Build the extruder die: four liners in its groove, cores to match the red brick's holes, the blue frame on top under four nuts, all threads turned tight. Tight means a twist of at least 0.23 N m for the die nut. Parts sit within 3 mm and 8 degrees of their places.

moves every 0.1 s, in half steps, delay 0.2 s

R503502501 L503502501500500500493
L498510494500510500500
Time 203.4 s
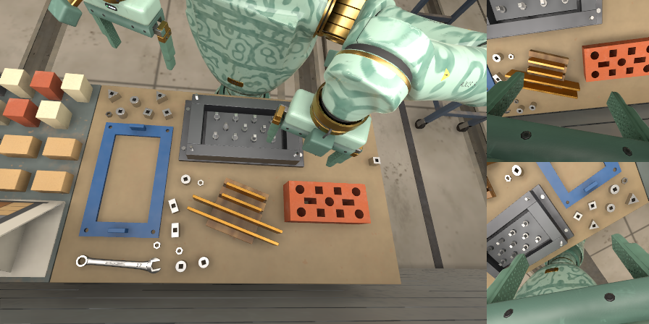C571 R461594339500600500407500538110e410549386 L537595290500600501593500462110e608559310

R504500501 L489522485500524500486
L478536471500542500500
L468548460500558500486
L462556454498566501500
L459558452498570501486
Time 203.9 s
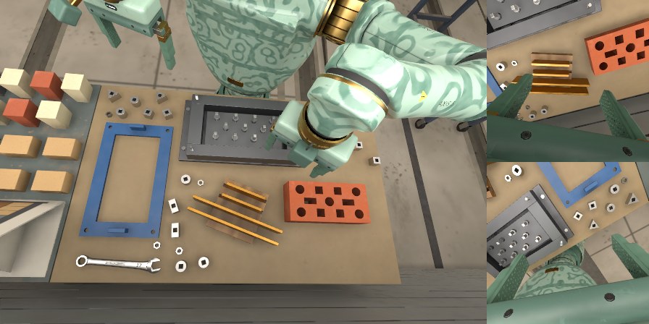C571 R461594339500600500407500538110e410549386 L532602284501600501577500437075e602565305

L459558452499570503500
L459560452499570503486
L460560450498572501500e420570476
L458560450498572501487
L459560452498568501500
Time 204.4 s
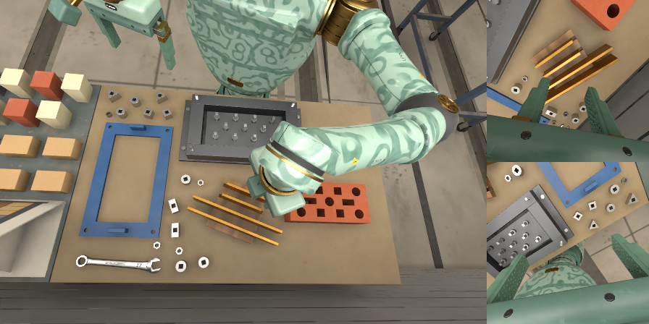C571 R461594339500600500407500538110e410548386 L520617270500600501522501402047e587582297

L462556454496566501494
L469546462496558501500
L478536471498544501500
L488522483498526501500
hold
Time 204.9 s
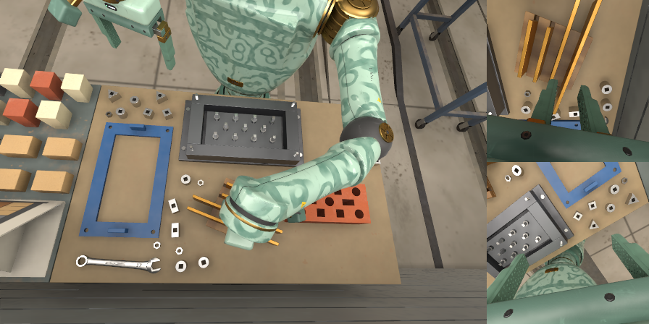C571 R461594339500600500407500538110e410548386 L510630259500600501467501405028e572596296

L503502501
hold
hold
hold
hold
hold
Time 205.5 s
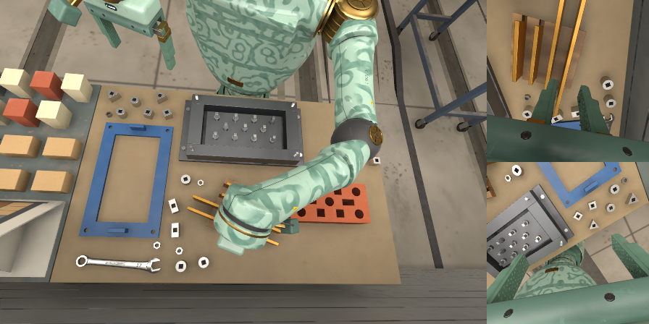C571 R461594339500600500407500538110e410548386 L509631258500600500463500407028e570597296

L508502504
hold
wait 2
L503524503
L501552504
R504502501 L501572502
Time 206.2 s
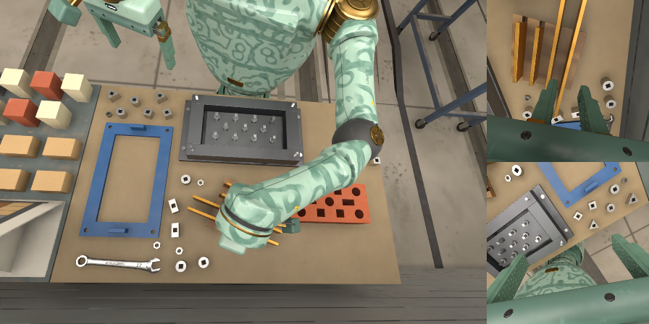C571 R461594339500600500407500538110e410548386 L509632259500600500464500407028e571598297

L498580501
L499574503
L501560504
L503548503
L503540501e478528509
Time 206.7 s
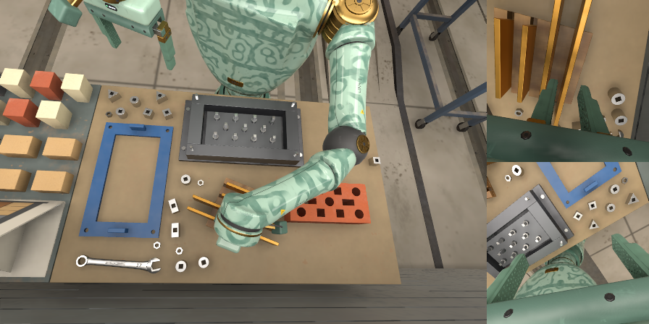C571 R461594339500600500407500538110e410549386 L509651259500600501463501407028e571610298

L503524501e477518507
L503510503
hold
L503502503498500501472
hold
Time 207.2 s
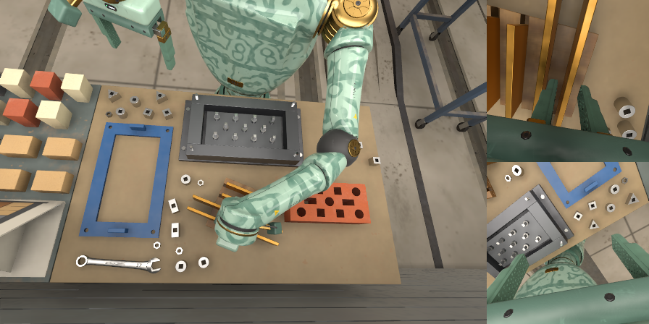C571 R461594339500600500407500538110e410549386 L508657259500600500463500407028e570614299

hold
hold
L504502501500500500500
hold
hold
L504470501
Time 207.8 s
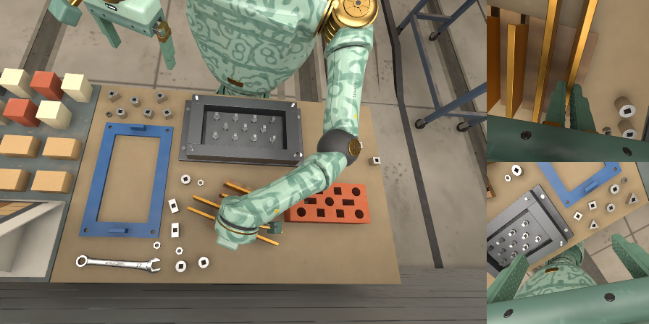C571 R461594339500600500407500538110e410549386 L508657259500600500463500407008e570614300

L504438505
L503406516499496503500
L505396534499492503500
L511422566499488503500
L517462596499484503500
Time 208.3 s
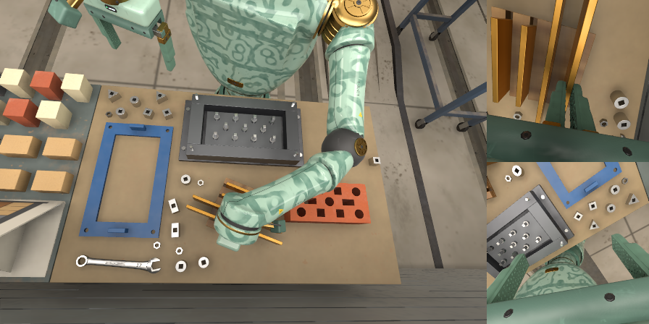C571 R461594339500600500407500538110e410549386 L509645261500600500466500406008e573605297

L520484611501484502500
L521484615503484501500
L519484616503484501500e515478499
L519486616502484499500e504478499
L520488613502486499500e499472498
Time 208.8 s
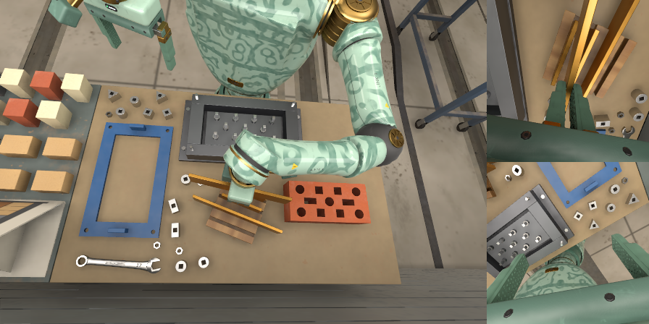C571 R461594339500600500407500538110e410549386 L513637287500600500481499402008e587599297

L519486610501486502500e495468497
L516488594501488502500e484470497
L515490571500490500500e477474495
L509492541e477482495
Le480486496
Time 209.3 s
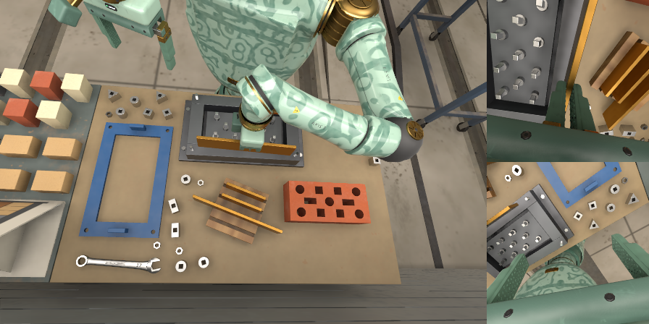C571 R461594339500600500407500538110e410549386 L517635314500600500494500400008e590593297

hold
hold
hold
hold
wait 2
L503494501
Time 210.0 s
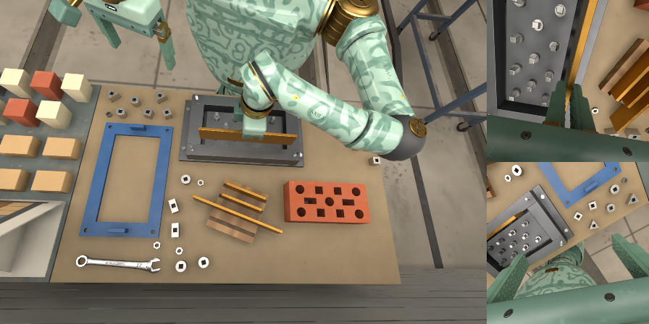C571 R461594339500600500407500538110e410549386 L518635317500600500496500400008e589592297

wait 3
L502510506501498504500
L501524510501498508500
L504530507501500510500
L506528504501500508500
L505526503
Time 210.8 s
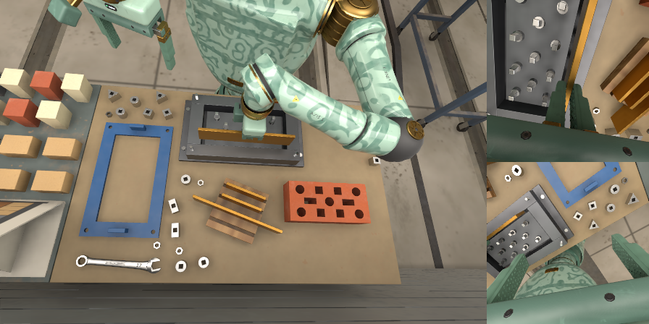C571 R461594339500600500407500538110e410549386 L517639318496600500497500400008e592597298

L505522503
L507514502
L509506501
L506506500501500496500
L502510499499500490500
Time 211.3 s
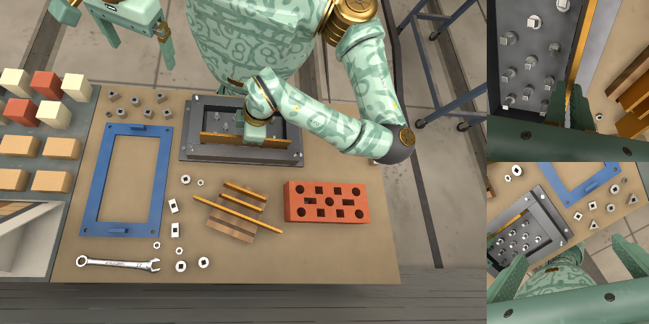C571 R461594339500600500407500538110e410549386 L518645318493600500497500400008e594603299

L499510498499500490500
L499510498
L502512499499500498500
L502516499
L502518499
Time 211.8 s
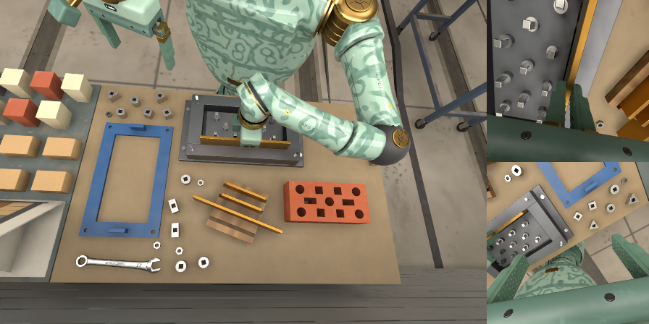C571 R461594339500600500407500538110e410549386 L518649318500600500497500400008e590603298

L502518499
L502516499
L502514499e479520501
L502510499e481518500
L502508499e482508497
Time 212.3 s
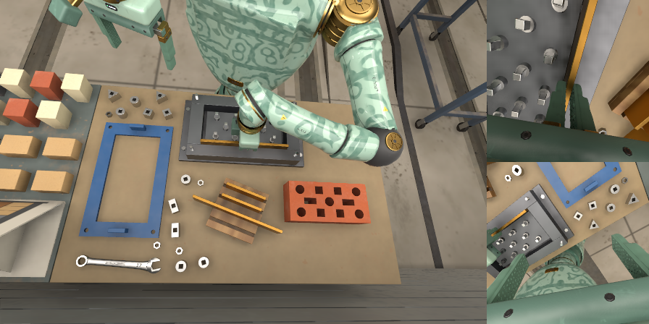C571 R461594339500600500407500538110e410548386 L517655318500600500497500400008e590608299

Le480500496
L502506499
hold
hold
L503496501
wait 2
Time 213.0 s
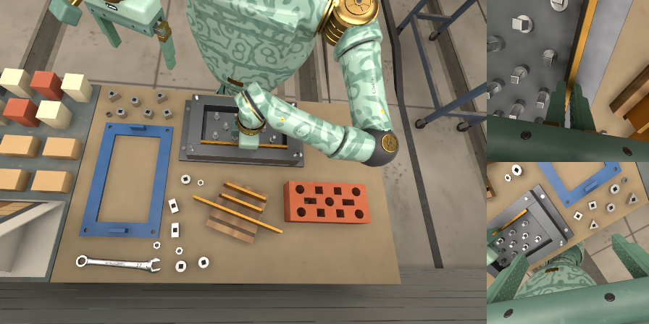C571 R461594339500600500407500538110e410549386 L517656318500600500497500400008e590609299

hold
L503494503
hold
hold
L503496501
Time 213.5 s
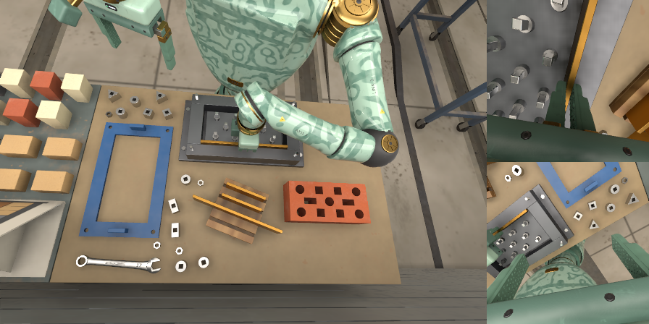C571 R461594339500600500407500538110e410549386 L517655318500600500497500400008e590609299

L503502501500500500510
hold
hold
hold
L504500501
L504486501
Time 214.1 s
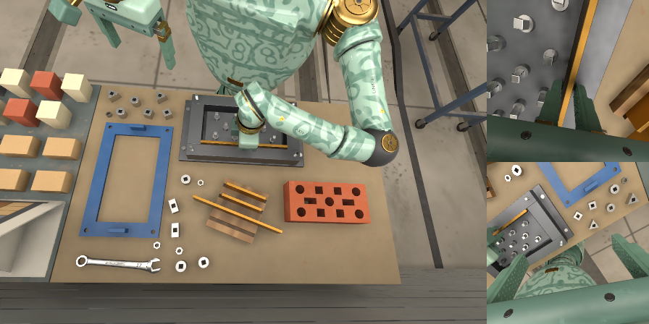C571 R461594339500600500407500538110e410549386 L517655318500600500497500400018e590609299

L502470499
L502462499
L504464501
L504480501
hold
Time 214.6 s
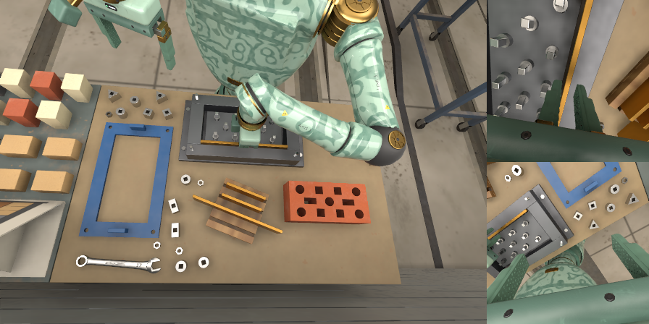C571 R461594339500600500407500538110e410549386 L517648318500600500497500400018e589602298

hold
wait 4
B499500499
L504502501 B490500496
L504502501 B477501491
B469501489
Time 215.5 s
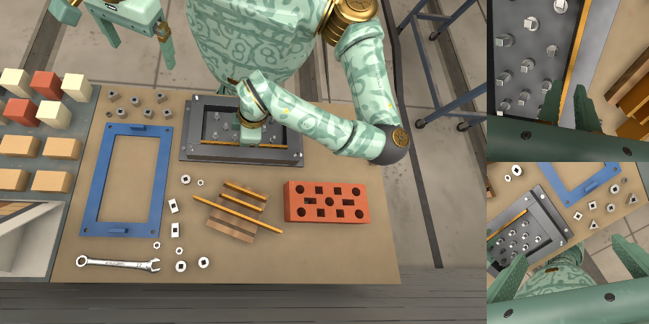C571 R461594339500600500408500538110e410549388 L517647318500600500496500400018e589601299

B473501490
B485500494
hold
hold
hold
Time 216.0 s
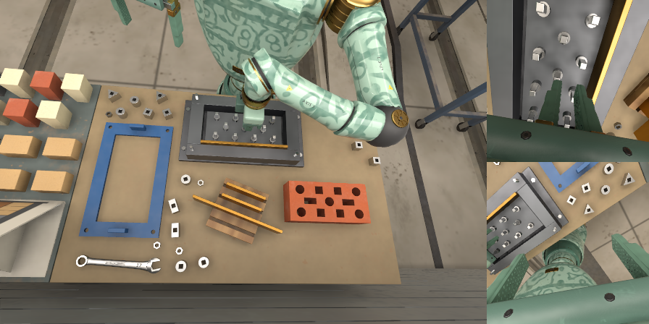C571 R463593353500600500409500541110e414549401 L519647329500600500493500400018e590602307

hold
hold
hold
hold
hold
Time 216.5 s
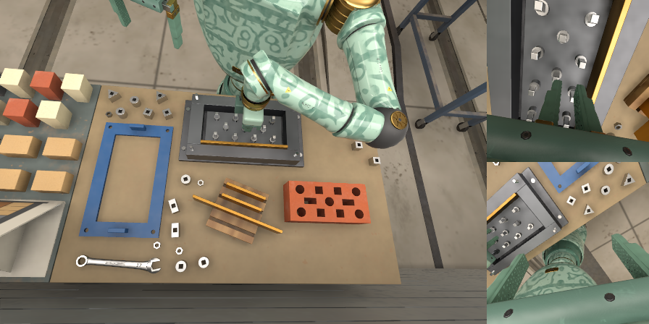C571 R463594352500600500409500541110e414549401 L519647329500600500493500400018e590602307

hold
R490522508500504500500 L501496477500504500500
R473546513500508500500 L496490451500508500503
R459564518500512500500 L493484428500510500500
R452574522500514500500 L493480416500512500500
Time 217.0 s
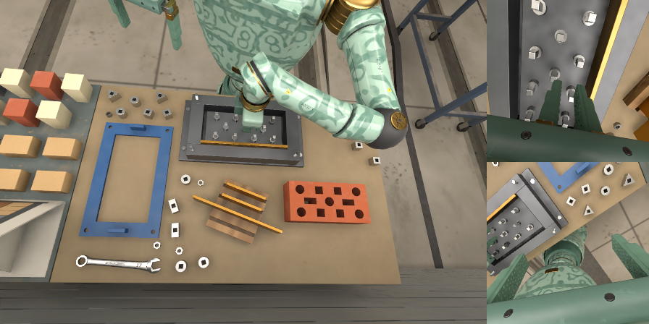C571 R461597353500600500410500543110e411552403 L519646325500600500491500400018e591601307

R451580524500516500500 L493478410500514500500e478500497
R449580525501516502500 L493476408499514503503
R449580525501516502500 L493478408498512501500
R449580525500514500500 L490478406498512501500
R449580525498514501500 L490478406498514501500
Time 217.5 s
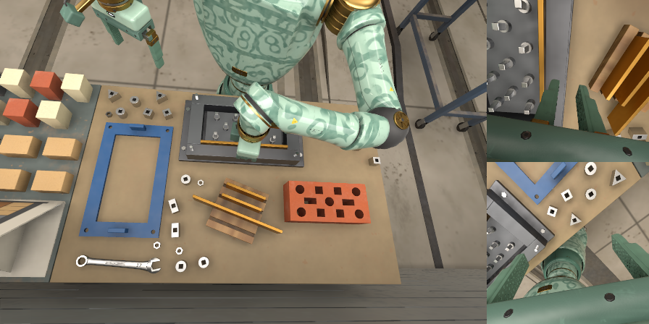C571 R447617359500600500416500554110e400565413 L516640302500600501480501402024e589600306

R451576524499514503500 L493478408498514501503
R462562519501512502500 L493478410498514501500e432496499
R473546513500510500500 L492478412496514501500
R486526509 L493484427496510501500
L495488447498508501500
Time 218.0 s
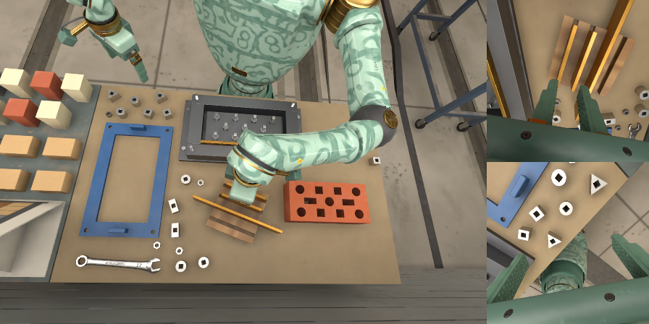C571 R435636365500600500423500564110e394576424 L513634276500600501467501405027e578598306

L499494473
hold
hold
hold
hold
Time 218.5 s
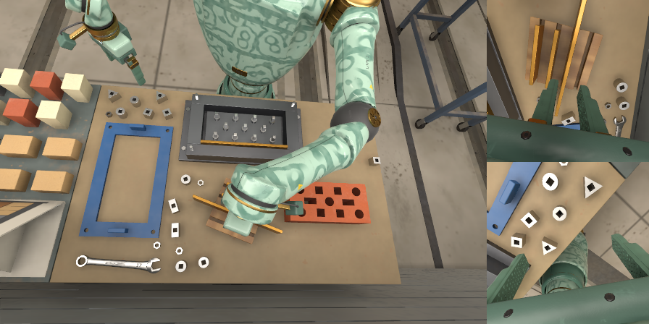C571 R433638366500600500424500565110e394577425 L512632266500600501463501407027e572597306

hold
hold
R506502500
L506500504
R506500500
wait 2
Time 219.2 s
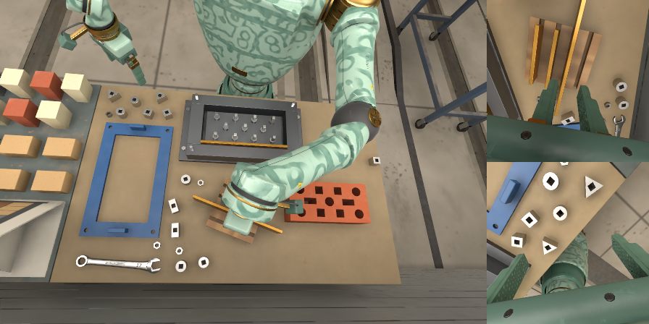C571 R434638366500600500424500565110e394577425 L512632267500600500463500407027e572597306

hold
L503526501
L501552502
L501572502
L503580501
